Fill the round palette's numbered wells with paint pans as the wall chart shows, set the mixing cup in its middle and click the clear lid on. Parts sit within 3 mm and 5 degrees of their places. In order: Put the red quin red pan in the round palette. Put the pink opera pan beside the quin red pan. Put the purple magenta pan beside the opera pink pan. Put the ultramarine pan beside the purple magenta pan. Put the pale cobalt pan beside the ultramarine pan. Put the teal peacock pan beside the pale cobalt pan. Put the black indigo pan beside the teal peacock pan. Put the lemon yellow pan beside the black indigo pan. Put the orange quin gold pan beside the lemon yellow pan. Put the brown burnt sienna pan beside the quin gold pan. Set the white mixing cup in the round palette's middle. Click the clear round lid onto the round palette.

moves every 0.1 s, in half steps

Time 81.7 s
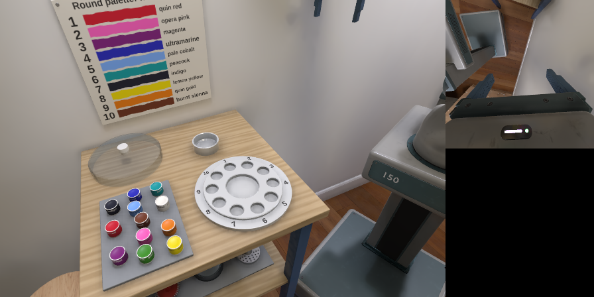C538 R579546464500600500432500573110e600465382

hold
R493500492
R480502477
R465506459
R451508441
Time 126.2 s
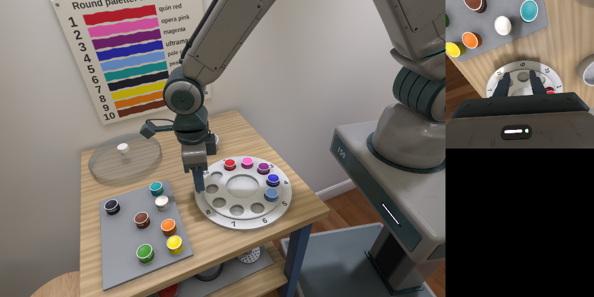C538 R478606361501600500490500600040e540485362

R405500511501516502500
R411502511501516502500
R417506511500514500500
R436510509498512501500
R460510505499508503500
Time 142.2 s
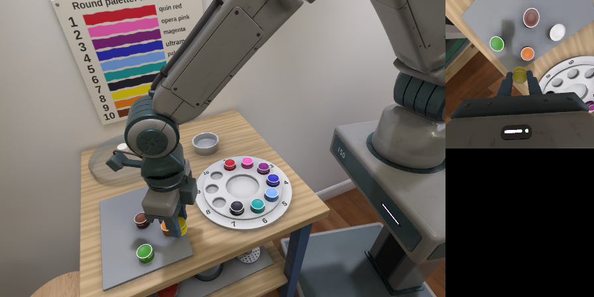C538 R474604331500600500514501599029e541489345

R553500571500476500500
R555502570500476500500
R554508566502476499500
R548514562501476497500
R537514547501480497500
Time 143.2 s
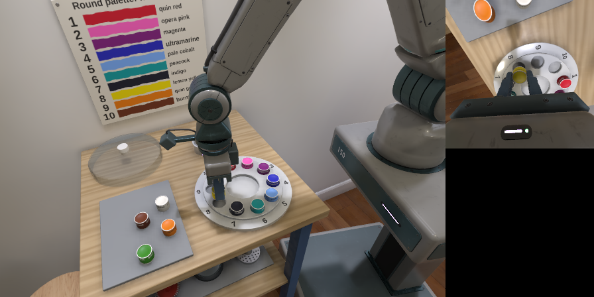C538 R492607353500600500485500599029e548480359

R499514498
R499526496
R499528496
R502522499
R500516500
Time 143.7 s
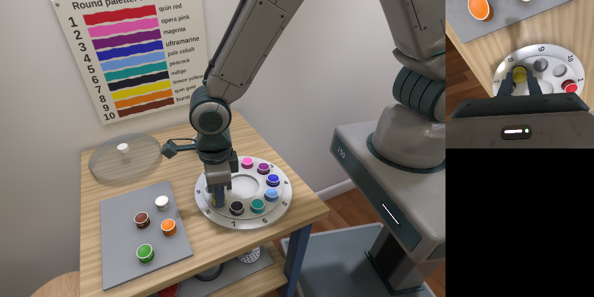C538 R492612353500600500485500599029e544482358

R500514500500500500511
R500510500
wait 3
R500500500
hold
hold
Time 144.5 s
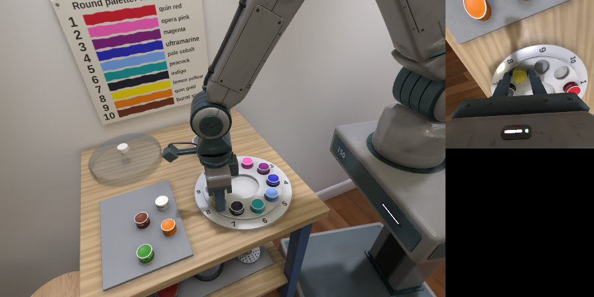C538 R492614353500600500485500599040e543483358

R500474500
R497452499
R486458490
R466478480
R439494461e476524472
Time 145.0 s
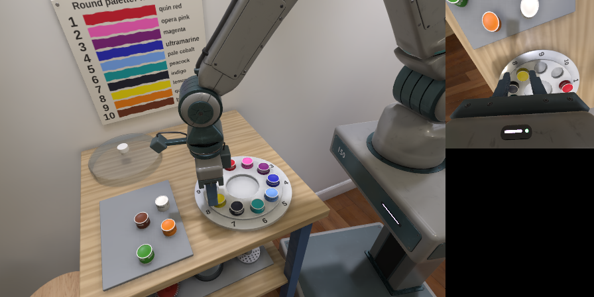C538 R486606350500600500485500599040e546481358

R420498449
R414504444
R420508451
R439510461
R459508473
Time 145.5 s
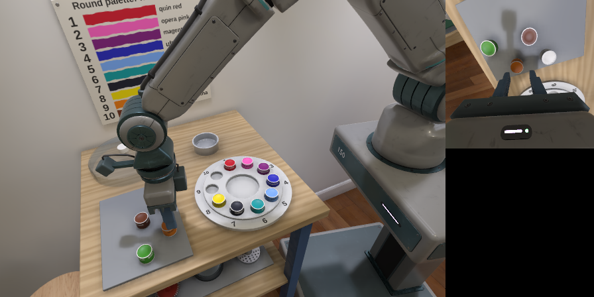C538 R467608337501600500485500599040e535493350

R481504487
hold
R500500500
hold
R500502500
R500512500
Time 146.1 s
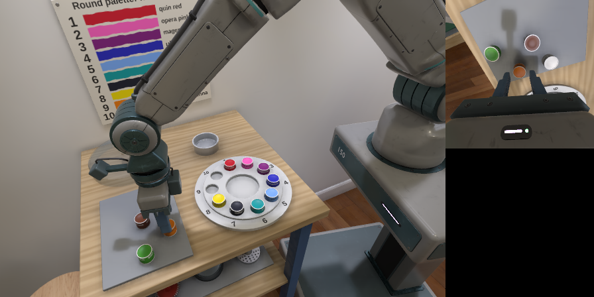C538 R465608336501600500485500599040e533495349

R499524498
R499530498
R500526500
R500514500
hold
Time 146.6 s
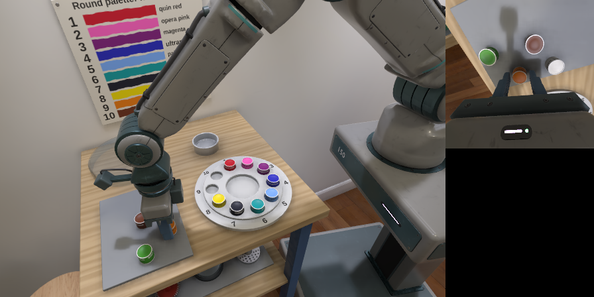C538 R465615336501600500485500599040e531498349

hold
R502500499501500502486
hold
R500500500500500500500
hold
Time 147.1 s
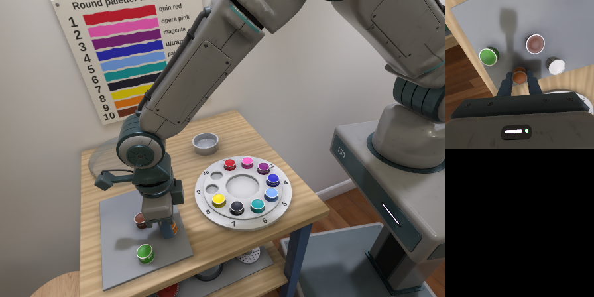C538 R465615336500600500485500599029e531498348

hold
hold
R500474500
R503450503500502500500
R511446513500510500500
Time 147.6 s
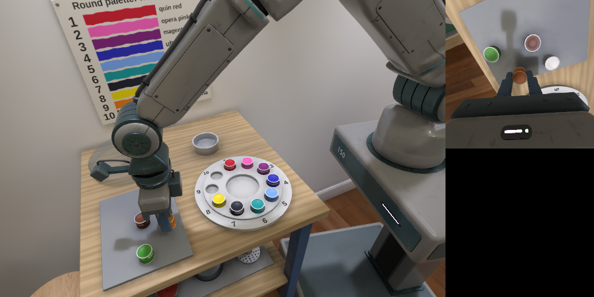C538 R466608336500600500486500599029e533495349

R522460527500518500500
R534478545500522500500
R546492563500524500500
R554500573499524498500
R556502574499522498500
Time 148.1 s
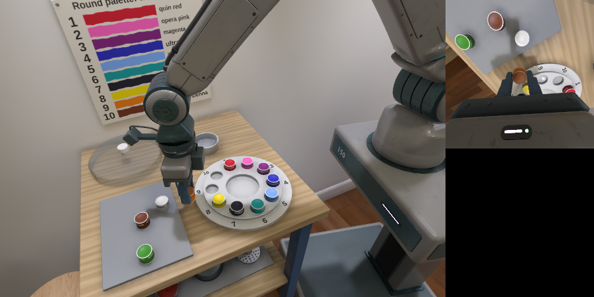C538 R477604351500600499507501600029e541486354

R554508568500522500500
R548514562500522500500
R535514547500518500500
R523510530500512500500
R513504515502506499500
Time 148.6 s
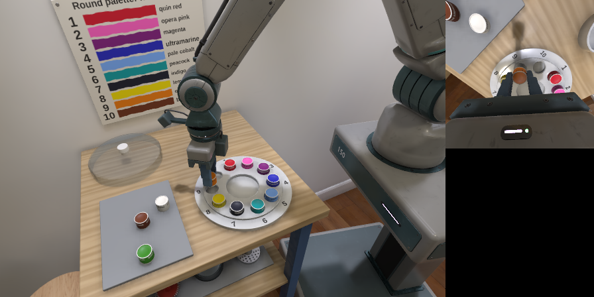C538 R487607364500600499523501597029e545481360

R504502505
hold
hold
R499514498
R499526496
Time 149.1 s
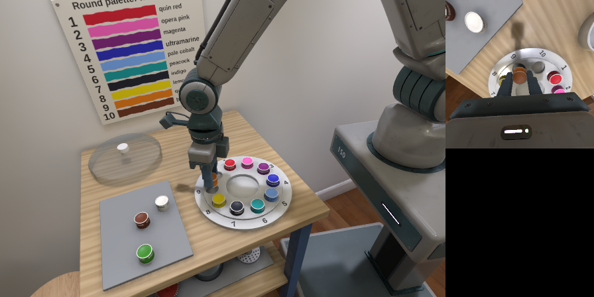C538 R487609364500600500523500597029e544482360

R499528498
R500520500
R500516500
R500516500498500501511
hold
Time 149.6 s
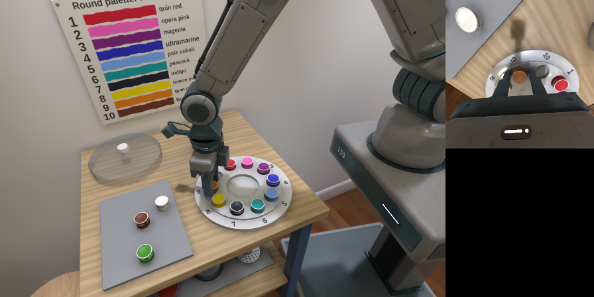C538 R487614364500600499523501597040e541485360

hold
hold
hold
hold
R500476500
R497454499
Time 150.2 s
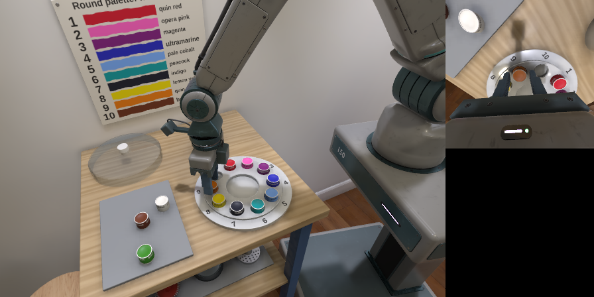C538 R487611364500600499523501597040e542484360

R489456493500494500500
R473476484502486499500
R452492470502480499500
R436498460500480500500
R427500457500482500500
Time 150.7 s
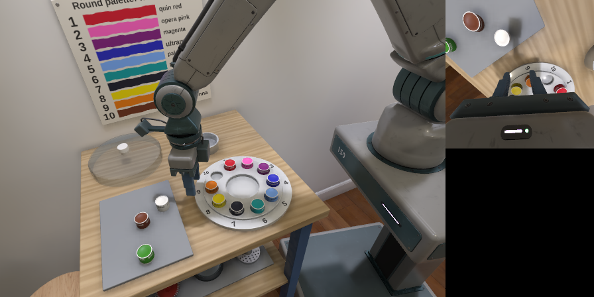C538 R475606357500600500509500600040e540485358

R424500456500482500500
R425500453500482500500
R426500455500482500500
R429504458500480500500
R437508462500482500500
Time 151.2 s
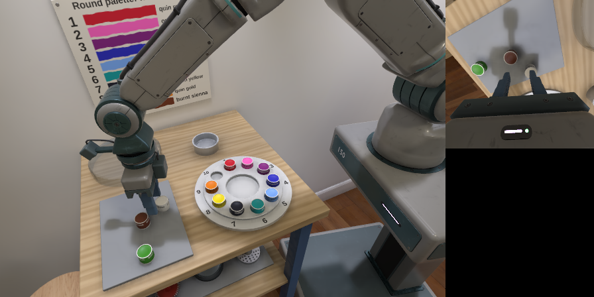C538 R455607345501600500491500600040e529498354

R453510472499486503500
R468508481499490503500
R485504492500494500500
R495502497500498500500
hold
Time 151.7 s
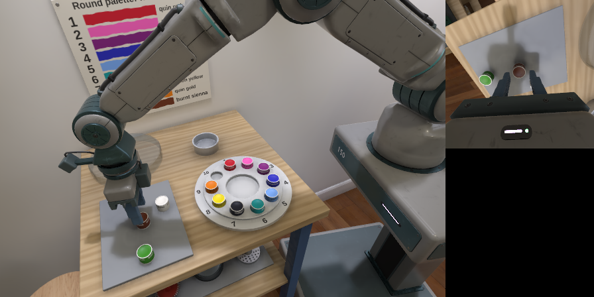C538 R449608341500600500485500599040e524505353

hold
R499512498
R499526498
R501530497
R500526500
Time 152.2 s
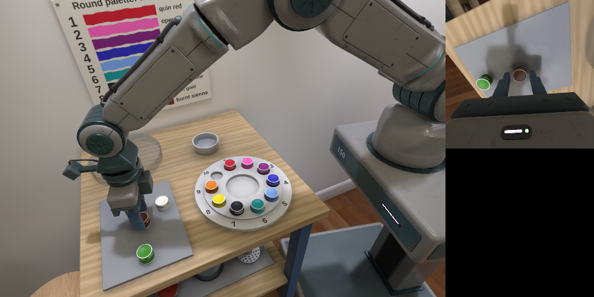C538 R449613341500600500485500599040e523507352

R500514500
hold
hold
R500500500500500500486
R500500500
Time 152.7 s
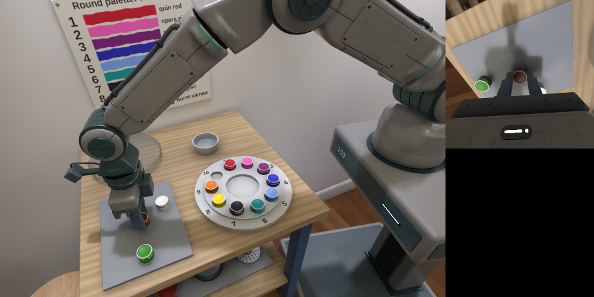C538 R449614341500600500485500599029e523508352

hold
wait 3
R500474500
R503452503500498500500
R515446512500494500500
R530460526500492500500
